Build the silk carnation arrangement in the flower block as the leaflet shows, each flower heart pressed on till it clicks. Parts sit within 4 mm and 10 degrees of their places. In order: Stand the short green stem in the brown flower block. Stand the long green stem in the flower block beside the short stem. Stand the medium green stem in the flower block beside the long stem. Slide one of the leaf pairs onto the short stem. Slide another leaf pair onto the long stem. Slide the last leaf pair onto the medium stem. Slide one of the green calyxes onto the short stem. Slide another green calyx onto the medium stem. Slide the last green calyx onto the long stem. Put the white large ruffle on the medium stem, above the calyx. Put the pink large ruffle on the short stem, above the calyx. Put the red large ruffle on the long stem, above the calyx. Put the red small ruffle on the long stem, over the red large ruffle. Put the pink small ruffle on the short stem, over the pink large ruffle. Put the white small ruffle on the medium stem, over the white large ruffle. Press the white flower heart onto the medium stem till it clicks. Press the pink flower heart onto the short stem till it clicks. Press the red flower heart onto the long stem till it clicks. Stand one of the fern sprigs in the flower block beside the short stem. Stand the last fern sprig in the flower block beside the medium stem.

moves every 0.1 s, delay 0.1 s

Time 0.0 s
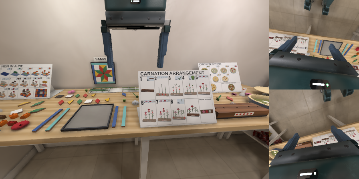C522 R595524294500600500400500501110e614496227 L501509307500600501400500502110e443477263 E501522

hold
E500510
E499535
E498564
E498583
E498579
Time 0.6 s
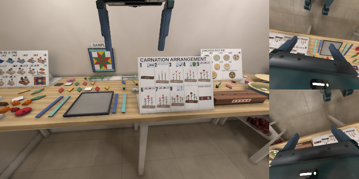C532 R594520295500600500400500501110e614492228 L501505307500600501400500501110e443473263 E500532

E499555
hold
hold
hold
hold
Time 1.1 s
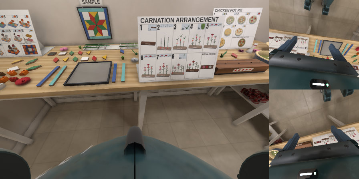C546 R594514297500600500400500500110e614486231 L500500310500600501400500501110e443467265 E500546

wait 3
R500498500 L500498500
R500493500e500493500 L500493500e500493500
R500487500e500486500 L500487500e500486500
R500483500e501482500 L500483500e499481500
R500479500e500480500 L500479500e500480500
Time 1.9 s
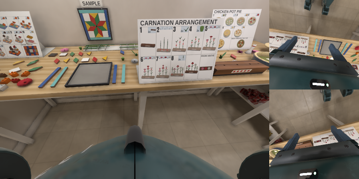C546 R594514297500600500400500500110e614487231 L500500310500600501400500501110e443468265 E500546

R500475500e498477501 L500474500e502480500
R500475500e498478500 L500475500e502480500
R500478500e500479500 L500479500e500480500
R500480500e500480500 L500481500e500479500
R500480500e500480500 L500480500e500480500
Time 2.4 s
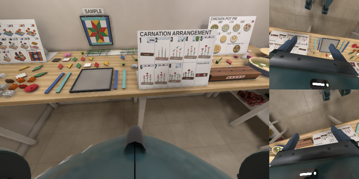C546 R594513297500600500400500500110e614487231 L500498310500600501400500501110e444469266 E500546

R500481500e500481500 L500480500e500480500
R500480500e500480500 L500480500e500480500
R500481500e500480500 L500481500e500480500
R500480500e500480500 L500480500e500480500
R500481500e501480500 L500481500e499480500
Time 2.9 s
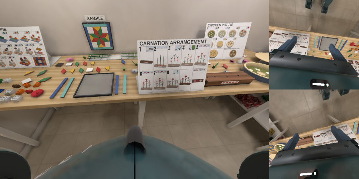C546 R594513297500600500400500500110e614487231 L500498310500600501400500501110e444468265 E500546

R500480500e501480500 L500480500e500479500
R500480500e500480500 L500480500e500480500
R500480500e500480500 L500480500e500480500
R500480500e500480500 L500480500e500480500
R500479500e500480500 L500480500e500480500
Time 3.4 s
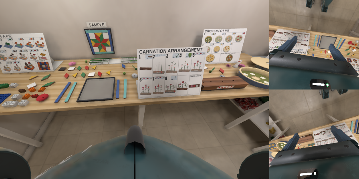C546 R594513297500600500400500500110e614487231 L500498310500600501400500501110e444468265 E500546

R500480500e500480500 L500481500e500480500
R500481500e500480500 L500480500e500480500
R500481500e500480499 L500480500e500480500
R500483500e501481499 L500483500e499480500
R500488500e503485499 L500489500e498482500
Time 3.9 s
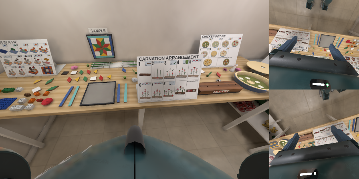C546 R594513297500600500400500500110e614487231 L500498310500600501400500501110e444468265 E500546

R500494500e502492500 L500494500e498489500
hold
hold
hold
R501499500
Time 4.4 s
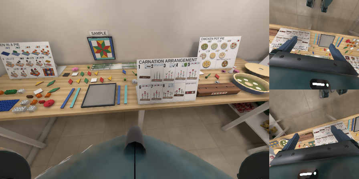C546 R594514297500600500400500500110e614486231 L500500310500600501400500501110e443467265 E500546

R502500500500502500500
R503500500501505501500
R504500500501507501500
R506500500501508501500
R508501500502511502500
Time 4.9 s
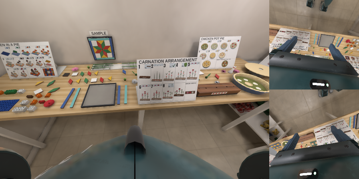C546 R596515297499600501400499508110e615487230 L500500310500600501400500501110e443467265 E500546

R509501500502513502500
R510501499502515503500e506508496
R511502500502517503500e508510496
R513503500502519504500e507510495
R514503500502521504500e507510494
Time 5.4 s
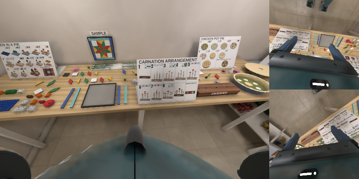C546 R601516297494600506407493536110e618490228 L500500310500600501400500501110e443467265 E500546

R515503500502523505500e507511494
R516505500501525506500e508512494
R517506500501526506500e508513494
R517507501500527507500e508514495
R517508501500529508500e508515495
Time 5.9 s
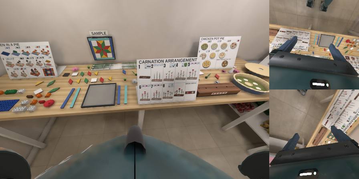C546 R610518297488598512434483573110e622497224 L500500310500600501400500501110e443467265 E500546

R517510502500530508500e509517495
R517511502499531509500e509517496
R516512503498532510500e508517498
R516513504497532511500e508519499
R515514505496533512500e508520500
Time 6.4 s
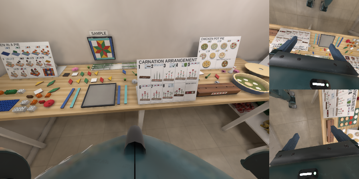C546 R619525299480596519490478597110e627506222 L500500310500600501400500501110e443467265 E500546

R514516506495534512500e508520501
R513517507494534512500e508521503
R511517509494534513500e507520504
R510518510493534514500e506519504
R508519511492534514500e506520507
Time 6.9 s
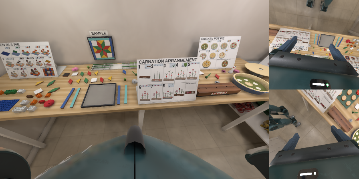C546 R625534303471592525554494584110e631517223 L500500310500600501400500501110e443467265 E500546

R506519513491533514500e506520510
R504519515490533514500e505519512
R503519516489533513500e504518512
R500518517488532513500e503516513
R498517519488531514500e503516516
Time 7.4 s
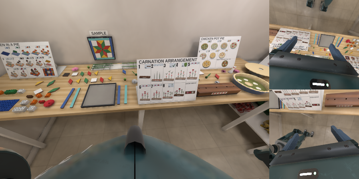C546 R628544311465589528591525534110e634528228 L500500310500600501400500501110e443467265 E500546

R497517519487531513500e502516517
R495515520487531512500e501513517
R493514521487530512500e500511518
R491513522487529511500e499511519
R490512522487529510500e499509520
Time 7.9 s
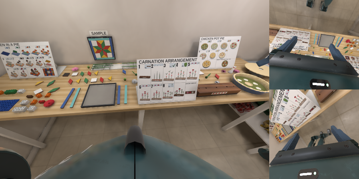C546 R625553322460587528583547472110e635536238 L500500310500600501400500501110e443467265 E500546

R489510522487529509500e498506519 Le499499500
R488508522487528509500e497503520 Le500502500
R488505522487527508500e498503520
R487505521488526507500e497502520
R486504521488526506500e497501519
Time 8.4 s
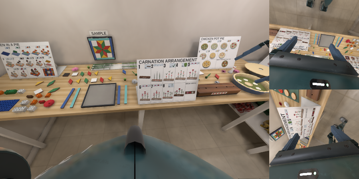C546 R618557334461588527547544424110e633539249 L500500310500600501400500501110e443467265 E500546

R487502520489525506500e496499519
R487501520490524505500e496498518
R487500519491524504500e496496517
R487499518491523504500e494494516 Le499499500
R488498516492522503500e494495514
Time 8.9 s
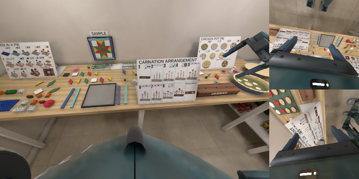C546 R611558345466590527503530405110e630539260 L500500310500600501400500501110e443467265 E500546

R489496515493521502500e493494515
R490496515494521502500e494493513
R490495514495520502500e494492513
R491495512496518502500e495492510
R492495511496517501500e494494511
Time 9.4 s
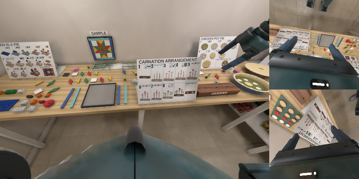C546 R605555353474592528464518408110e627535267 L500500310500600501400500501110e443467266 E500546

R493495511496516501500e494493509
R493495510497515501500e495492507
R494494508498514501500
R495495507499512501500
R496496507499510500500
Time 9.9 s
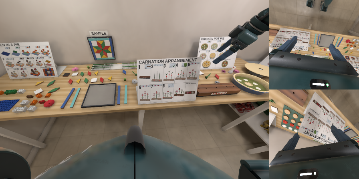C546 R601553359481593530439512422110e624531273 L500500310500600501400500501110e443467266 E500546

R496496506499509500500e496493505
R497496504499508500500
R498496503500506500500
R498498503500504501500
R499499502500503501500
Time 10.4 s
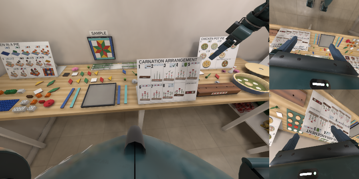C546 R599550361485594531428512432110e622528275 L500500310500600501400500501110e443467266 E500546

R499500501500502500500
hold
R500500500
hold
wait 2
L497503503500499501500
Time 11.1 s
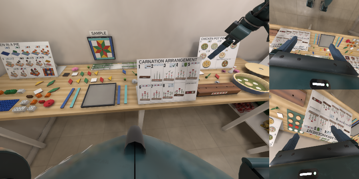C546 R599550362486594532426511433110e622528275 L500500310500600501400500501110e443467266 E500546

L491509508500496502500e493502507
L482516515500492503500e485506514
L474524521500488504500e479510520
L468532526501485506500e474516524
L463539529503484507500e470521527
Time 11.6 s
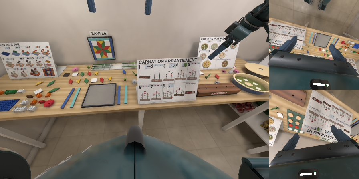C546 R599550362486594532426511433110e622528275 L491508317494600500401494486110e437470271 E500546

L459545530505482507500e466526528
L457548530506481506500e463531527
L456551529508481506500e461536525
L457553526511480505500e460540522
L459551523513480503500e461542517
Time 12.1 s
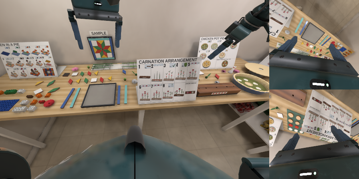C546 R599550362486594532426511433110e622528275 L468534333482598508413487452110e418486286 E500546

L462548520514481502500e463543511
L466543516515483501500e467541506
L470538513515484499500e470538501
L474531509513486498500e474534498
L479525506511488498500e479527496
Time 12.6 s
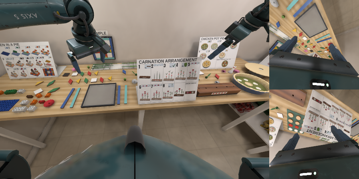C546 R599550362486594532426511433110e622528275 L449558343476593526435504424110e399508291 E500546

L485518504510491499500e484520495
L490512502507494499500e490514496
L495506501504497499500e495508498
L498502500501499500500
hold
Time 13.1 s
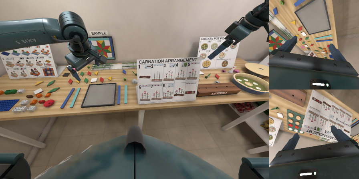C546 R599550362486594532426511433110e622528275 L443565345475590535445516418110e391519289 E500546

L500500500
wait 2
B501502501
B504505502
B506509503
B509513504
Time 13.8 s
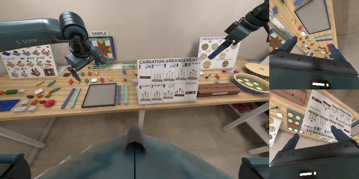C546 R599550362485594532426511433110e622528276 L443565345474590535445516418110e391519289 E500546

B511516505
B513519506
B515522507
B517525508
B518527509
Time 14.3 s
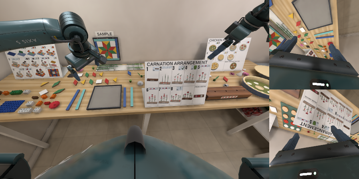C546 R599550362485594532426511433110e622528275 L443565345474590535445516418110e391518289 E500546

B520529509
B521532510
B523534511
B524535512
B525536512
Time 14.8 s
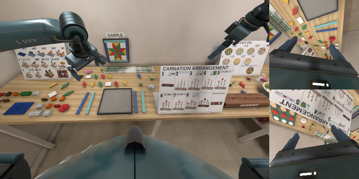C546 R599550362486594532426511433110e622528275 L443565345474590535445516418110e391518289 E500546

B525538512
B526539512
B526539512
B526538512
B526538512
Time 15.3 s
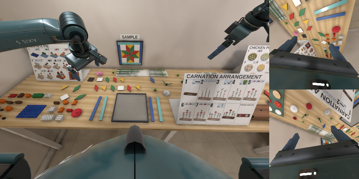C546 R599550362486594532426511433110e622528275 L443566345474590535445516418110e391518289 E500546

B525538513
B524537512
B524536511
B523534511
B522532511
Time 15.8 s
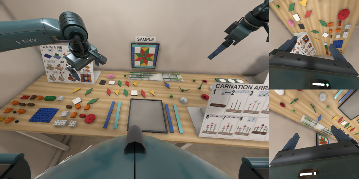C546 R599550362486594532426511433110e622528275 L443565345474590535445516418110e391519289 E500546

B520529510
B519527509
B517525508
B515522507
B513519506
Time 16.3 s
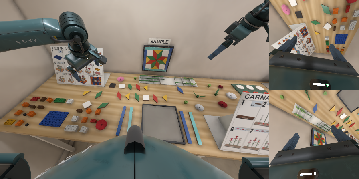C546 R599550362486594532426511433110e622528275 L443566345474590535445516418110e391519289 E500546

B510516505
B508513504
B506509503
B504505502
hold
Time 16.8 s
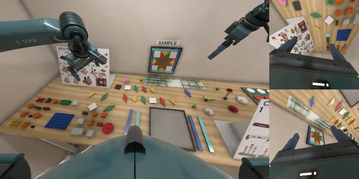C546 R599550362486594532426511433110e622528275 L443566345474590535445516418110e391519289 E500546

hold
hold
hold
hold
R495508503501497500495
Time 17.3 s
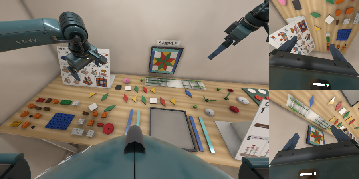C546 R599550362486594532426511433110e622528275 L443565345474590535445516418110e391519289 E500546

R488518507503495500486
R481529511504492500500
R477536514505489500489
R474539516506487500500
R474540516507488500489
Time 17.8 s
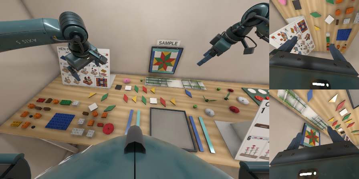C546 R590564367481591535437516424087e622533277 L443565345474590535445516418110e391518289 E500546

R473540515507488501500
R473540515506487501489
R473540516506487500500
R473540516507488500490
R474540515507488500500
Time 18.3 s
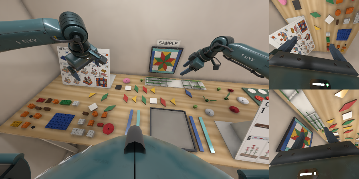C546 R575587376470587540457525413062e618542282 L443565345474590535445516418110e391518289 E500546

R475540515507488500489
R474540516506488500500
R474540515506488500490
R474539515507488500500
R476537514506489500495
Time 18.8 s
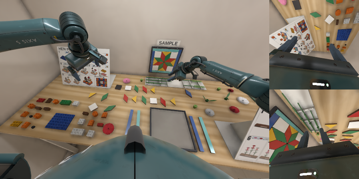C546 R560609384460582541478535409039e610554289 L443565345474590535445516418110e391518289 E500546

R481530511505491500500
R487521508504494500500
R494510504502497500500
hold
hold
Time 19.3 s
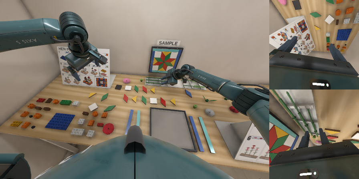C546 R552621388455579541489541410034e600562294 L443565345474590535445516418110e391518289 E500546

hold
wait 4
R494504504500499500492
R488509507500499500483
R483514508500499500500
R484515509500499500493
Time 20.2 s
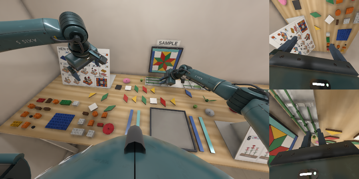C546 R549624390454579541490541409018e597563296 L443565345474590535445516418110e391518289 E500546

R487514508
R491512507
R493510506
R494508505
R497505503
